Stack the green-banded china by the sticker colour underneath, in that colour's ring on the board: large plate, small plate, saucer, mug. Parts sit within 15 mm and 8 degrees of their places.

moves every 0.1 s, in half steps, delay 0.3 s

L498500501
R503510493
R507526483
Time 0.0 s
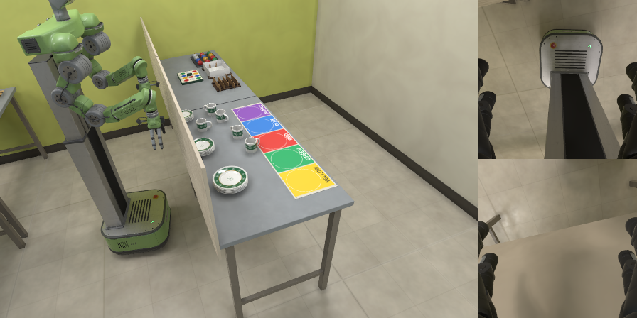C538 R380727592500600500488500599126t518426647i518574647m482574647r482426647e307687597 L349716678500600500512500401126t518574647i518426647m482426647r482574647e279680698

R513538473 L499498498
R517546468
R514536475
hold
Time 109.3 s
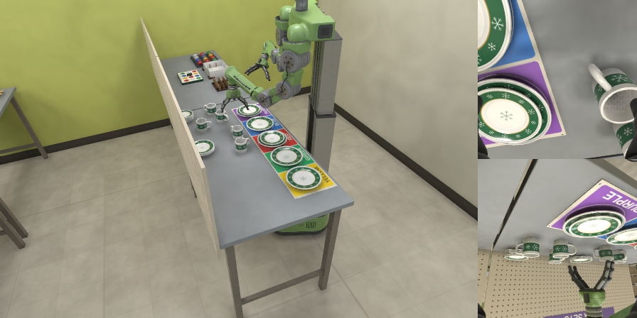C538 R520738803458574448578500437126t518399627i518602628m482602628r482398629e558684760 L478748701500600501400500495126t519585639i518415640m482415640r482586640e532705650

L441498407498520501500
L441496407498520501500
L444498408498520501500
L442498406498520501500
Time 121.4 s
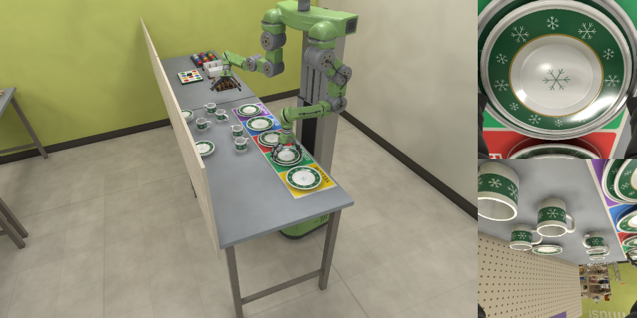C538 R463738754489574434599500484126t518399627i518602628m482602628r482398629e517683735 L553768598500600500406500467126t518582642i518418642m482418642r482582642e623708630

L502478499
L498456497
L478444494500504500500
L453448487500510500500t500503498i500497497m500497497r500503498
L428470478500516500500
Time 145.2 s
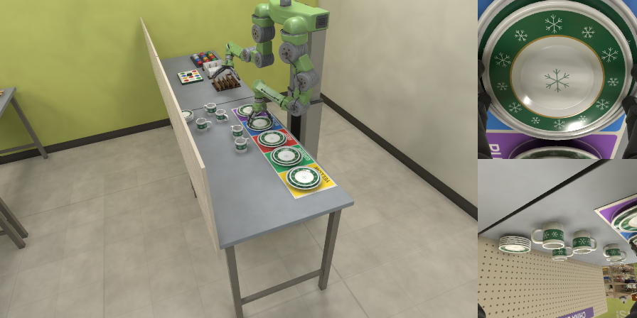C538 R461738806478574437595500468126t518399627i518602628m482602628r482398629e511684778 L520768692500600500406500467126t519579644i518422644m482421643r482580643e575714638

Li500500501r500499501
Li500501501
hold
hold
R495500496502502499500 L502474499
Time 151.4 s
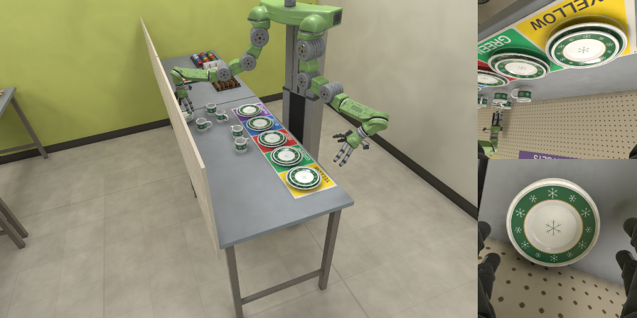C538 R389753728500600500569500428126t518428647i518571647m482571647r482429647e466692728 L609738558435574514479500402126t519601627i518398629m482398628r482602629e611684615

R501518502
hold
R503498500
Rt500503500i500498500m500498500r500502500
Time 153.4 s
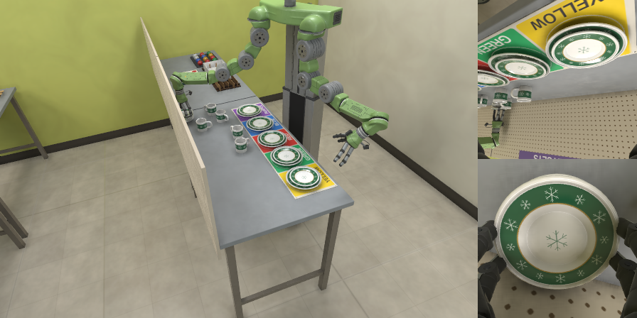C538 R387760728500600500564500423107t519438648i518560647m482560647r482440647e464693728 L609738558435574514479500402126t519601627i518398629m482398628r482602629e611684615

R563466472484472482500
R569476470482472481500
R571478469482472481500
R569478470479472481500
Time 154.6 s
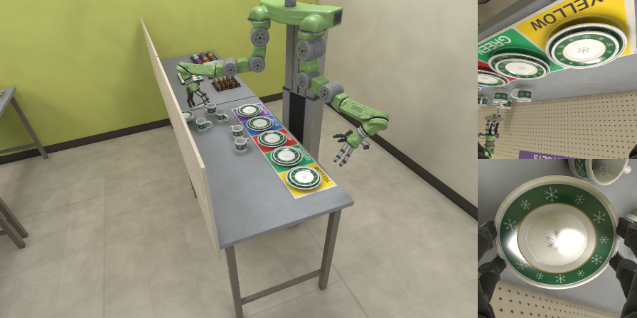C538 R421739711532591476586461467107t519438648i518560647m482560647r482440647e478685728 L609738558435574514479500402126t519601627i518398629m482398628r482602629e611684615

B503508506
B509520514
B515534524
B519545532
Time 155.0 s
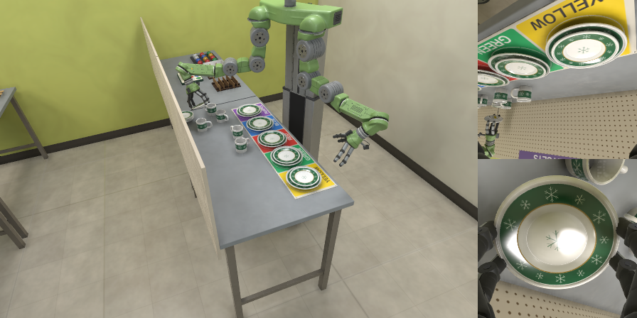C538 R421739711533591475585460467107t519438648i518560647m482560647r482440647e477684728 L609738558435574514479500402126t519601627i518398629m482398628r482602629e611684615

B521550536
B521550535
B519545531
B515535525
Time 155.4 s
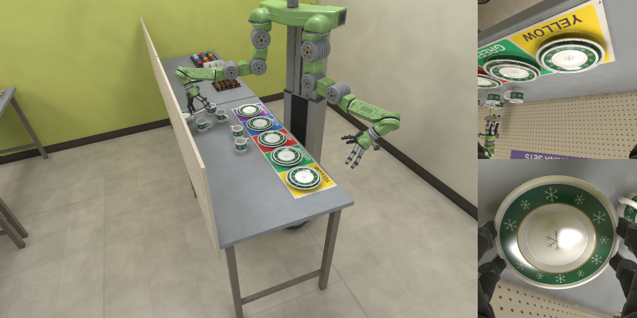C538 R424740689535591477587459473107t519438648i518560647m482560647r482440647e480684708 L622737549434575509485499401126t519601627i518398629m482398628r482602629e621684604

B509521516
R494502516
hold
hold
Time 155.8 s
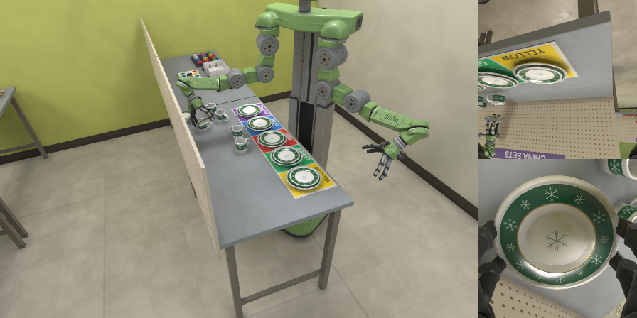C538 R435739650537591482590460481107t519438648i518560647m482560647r482440647e487684677 L646739530433574503495500400126t519601627i518398629m482398628r482602629e638683589

hold
hold
hold
hold
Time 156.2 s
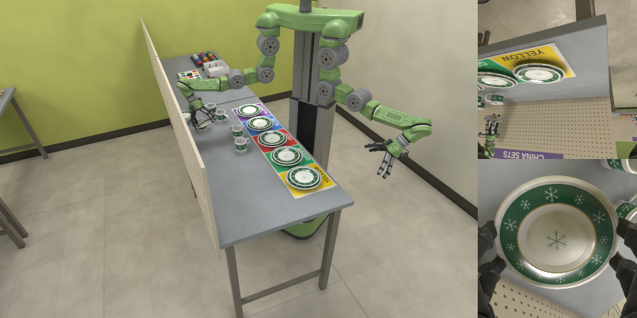C538 R434740652537591481590460482107t519438648i518560647m482560647r482440647e487684677 L645737533433574502496499400126t519601627i518398629m482398628r482602629e638684589

hold
hold
hold
R521502488500498503500
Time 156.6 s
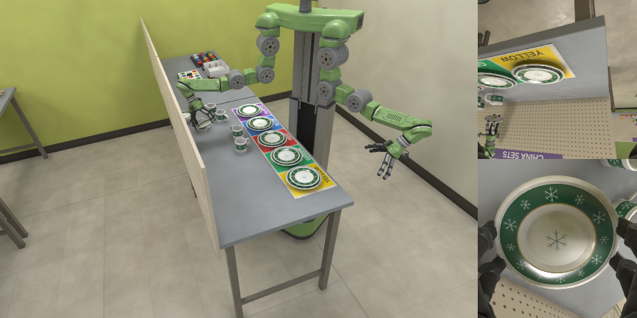C538 R435739650537591482590460482107t519438648i518560647m482560647r482440647e487684677 L646739531433574503495500400126t519601627i518398629m482398628r482602629e638684588

R547502466501494504500
R567504452499492506500
R578504447500492507500
R584506442500492507500
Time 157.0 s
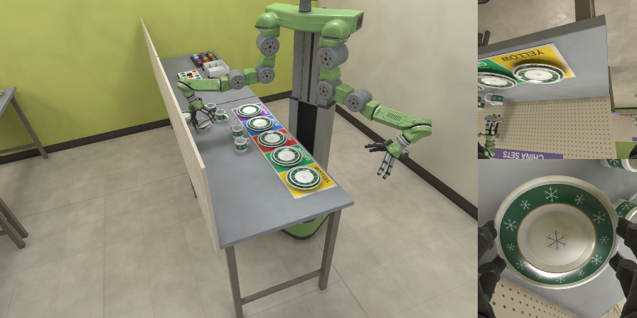C538 R436740650536591481590461482107t519438648i518560647m482560647r482440647e489685676 L645738532433574503496500400126t519601627i518398629m482398628r482602629e638684588

R587508440499492508500
R586508438497490507500
R586508438499490506500
R586508438500490507500
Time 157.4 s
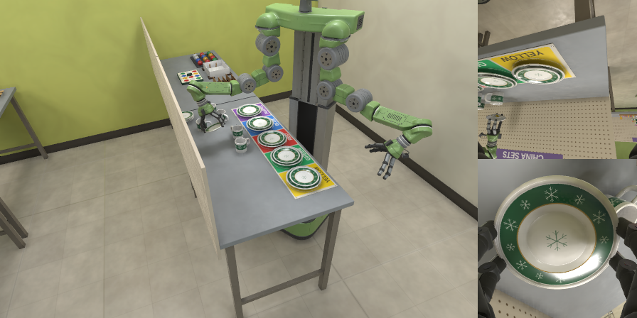C538 R452741638532593484593466487107t519438648i518560647m482560647r482440647e503691674 L646738531433574503496500400126t519601627i518398629m482398628r482602629e638684588

R587510440500490507500
R587508440499490506500
R589508439499490506500
R586508438500490507500t499505501r501515502
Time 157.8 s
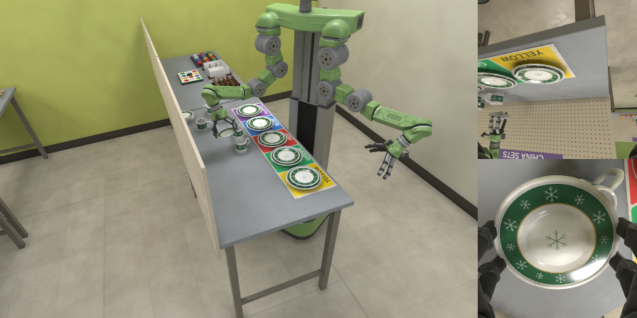C538 R470743624527595487596472494107t519438648i518560647m482560647r482440647e517699674 L646738532433574503496500400126t519601627i518398629m482398628r482602629e638684588

R586508438500490507500
R585506439499490506500
R585506439499490506500
R586506438499490506500
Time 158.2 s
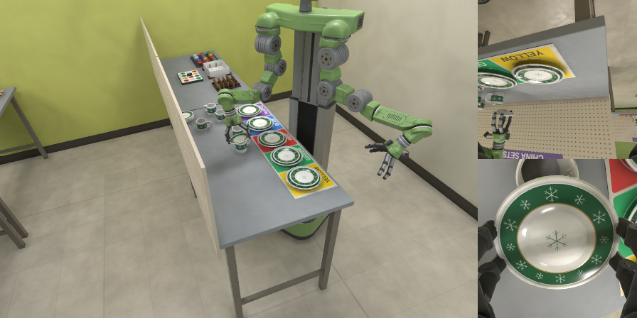C538 R492745609521597490598479502107t518438648i518560647m482560647r482440647e525706673 L646738531433574503496500400126t519601627i518398629m482398628r482602629e638684588

R586508438500490507500
R586508438500490507500
R586506438500490507500
R586506438500490507500
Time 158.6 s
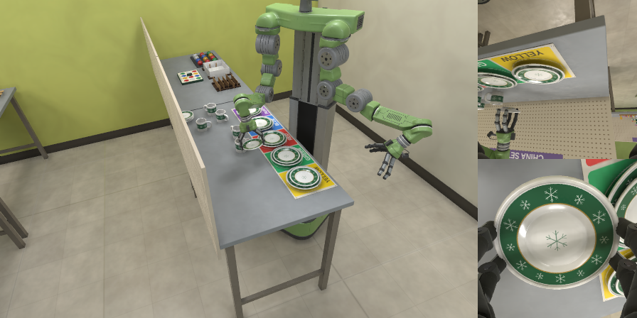C538 R508747597517598492598484509107t518437648i518560648m482560647r482440647e527708669 L646738531433574503496500400126t519601627i518398629m482398628r482602629e638684588

R586506438501490504500
R585506437501490504500
R585506437500490507500
R586506438500490507500
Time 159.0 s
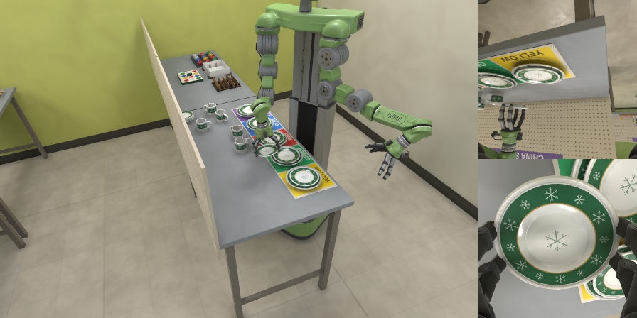C538 R527749583511599494598490516107t518437648i518560648m482560647r482440647e530709660 L646738531433574503496500400126t519601627i518398629m482398628r482602629e638684588

R586506438502490506500
R586506438502488506500
R583506438500488507500
R577512442499490506500
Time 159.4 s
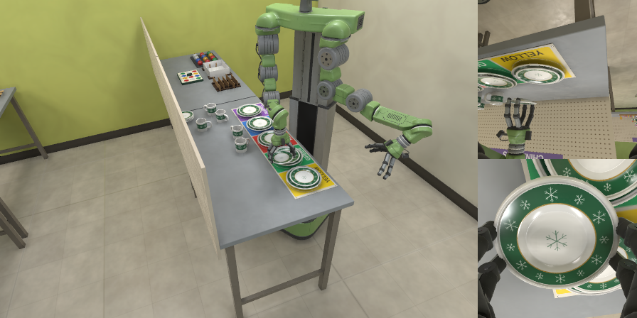C538 R545751569506600497597495523107t518437648i518560648m482560647r482440647e537706646 L646738531433574503496500400126t519601627i518398629m482398628r482602629e638684588

R567520449501492504500
R546536467
R523544484
R505542497
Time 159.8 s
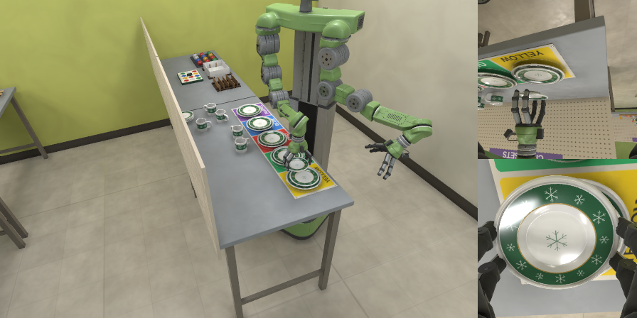C538 R563754556501600499595499531107t518437648i518560648m482560647r482440647e546698631 L646738531433574503496500400126t519601627i518398629m482398628r482602629e638684588

R497528500497498500500t500504501i500491501m500491501r500512502
R497514502t500501501i500497501m500497501r500504501
Rt500499500i500501500m500501500r500499500
R498498501t500499500i500501500m500501500r500499500
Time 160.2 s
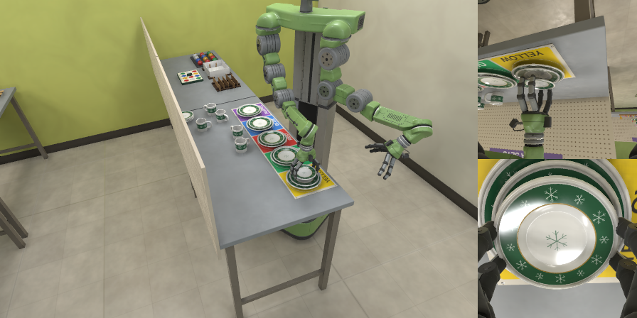C538 R571763550500600500594500533107t518437648i518560648m482560647r482440647e550694625 L646738531433574503496500400126t519601627i518398629m482398628r482602629e638684589

Rt500498500i500502500m500502500r500499500
Rt500498500i500502500m500502500r500498500
Rt500497500i500504500m500504500r500497500
Rr500497500
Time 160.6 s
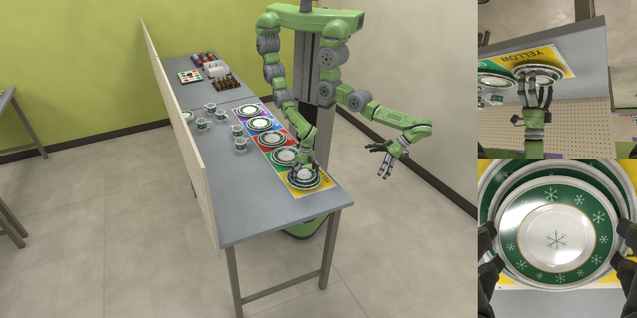C538 R570765550500600500594500534111t518436648i518562647m482561647r482438647e550694625 L646738531433574503496500400126t519601627i518398629m482398628r482602629e638684588

Rt500499499m500503500r500498500
Rr500498500
Ri500501500
Rm500501500
hold
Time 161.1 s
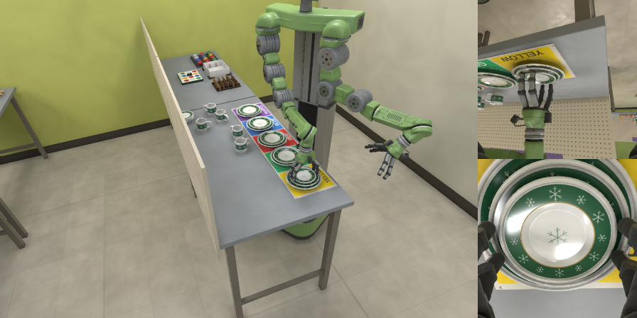C538 R570765550500600500594500534118t518433647i518566647m482566647r482433647e550694625 L646738531433574503496500400126t519601627i518398629m482398628r482602629e638684588

hold
hold
hold
R498498504
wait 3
R500476503
R500452503
R501440504
R499442506
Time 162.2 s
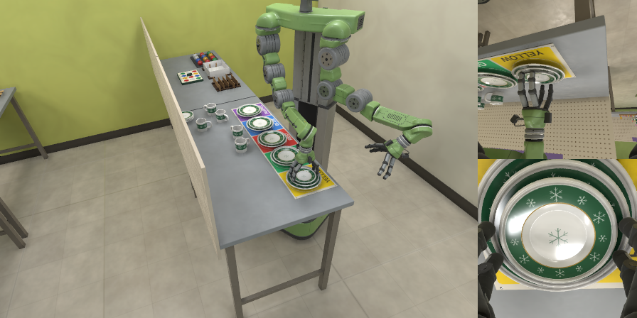C538 R570765550500600500594500534119t518433647i518567647m482568647r482432647e550694625 L646738531433574503496500400126t519601627i518398629m482398628r482602629e638684588

R500464503
R500486503
hold
hold
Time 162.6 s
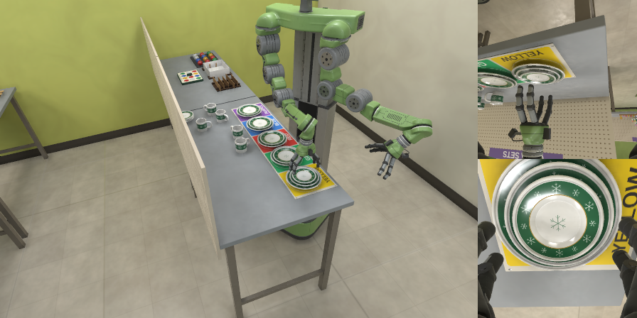C538 R570753550500600499594500534119t518433647i518567647m482568647r482432647e550693626 L646738532433574503496500400126t519601627i518398629m482398628r482602629e638684588

hold
B497492494
B490479485
B483466475
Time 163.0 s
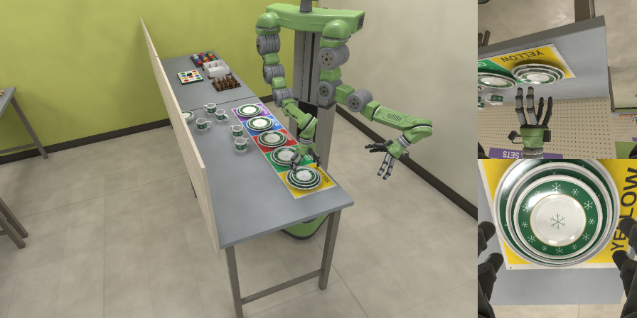C538 R570752550500600500594500534119t518433647i518567647m482568647r482432647e550693626 L646738531433574503496500400126t519601627i518398629m482398628r482602629e638684588

B478456468
B476451464
B476451464
B479456468
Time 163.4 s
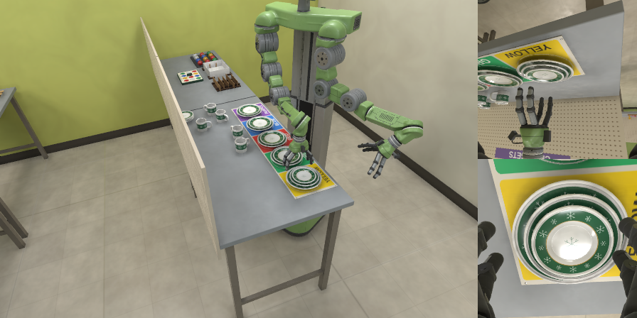C538 R560753561500600500596500528119t518433647i518567647m482568647r482432647e545693636 L634739537433574507490500400126t519601627i518398629m482398628r482602629e631684595

B484467476
B491481485
hold
hold
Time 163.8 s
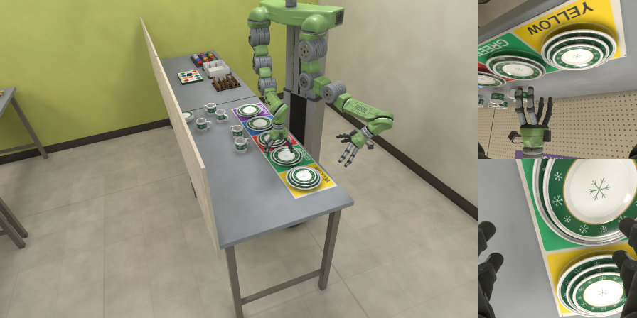C538 R539752587500600499598500519119t518433647i518567647m482568647r482432647e533693661 L611737557435575513480499402126t519601627i518398629m482398628r482602629e614684611

hold
hold
hold
hold
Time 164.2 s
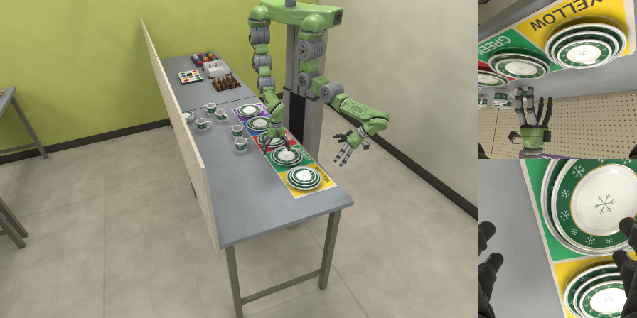C538 R537752589500600500599500517119t518433647i518567647m482568647r482432647e530692667 L609739557434574514479500402126t519601627i518398629m482398628r482602629e611684615

hold
hold
hold
hold
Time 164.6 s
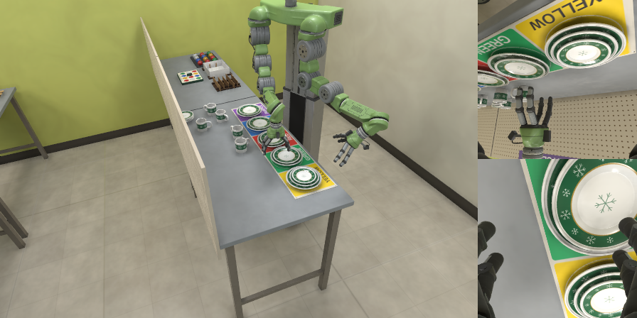C538 R537752590500600499599500517119t518433647i518567647m482568647r482432647e530693667 L608738558435574514479499402126t519601627i518398629m482398628r482602629e610684615

R481498521500504500500
R459496542500506500500
R438496562500510500500
R427494570500512500500t500497500i500503500m500503500r500497500
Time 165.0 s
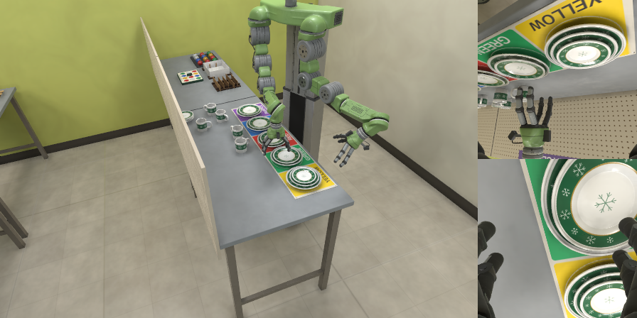C538 R536752590500600500599500516119t518433647i518567647m482568647r482432647e530694668 L609739557434574514479500402126t519601627i518398629m482398628r482602629e610684615

R420496574500514500500t500496500i500504500m500504500r500496500
R417496577500514500500
R416496578503514500500
R417496579503514500500
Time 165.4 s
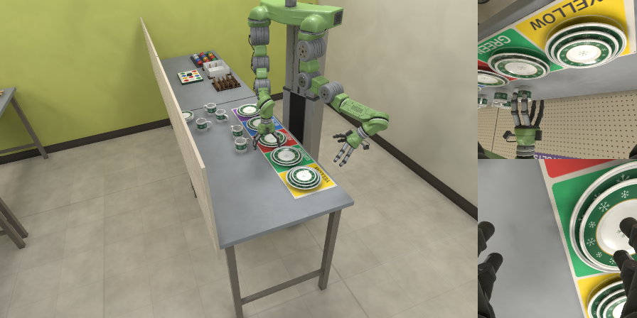C538 R523751602500600499600500509123t518431647i518569647m482570647r482430647e525700678 L609738558435574514479500402126t519601627i518398629m482398628r482602629e610684615

R415496581503514500500
R414496579501514502500
R414496579501514502500
R414498579503514500500
